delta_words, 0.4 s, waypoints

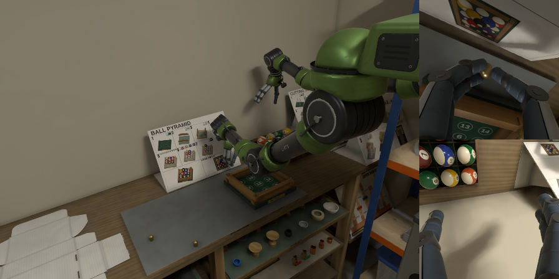R 277 452 1401, -35 94 -2, -77 -30 -56, 126, tips 0 -75 146, 12 74 147, -12 74 147. L 61 678 1161, -1 100 0, 66 0 75, 7, tips 0 11 145, 12 -11 146, -12 -14 147. Base. Camera 741, -3 43 90, 100 8 0

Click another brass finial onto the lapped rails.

R right 0 tipaway 0m500500500 L left 10 up 60 near 52 ccw 12 close 7t500490496i500507498m500511496 B500500500
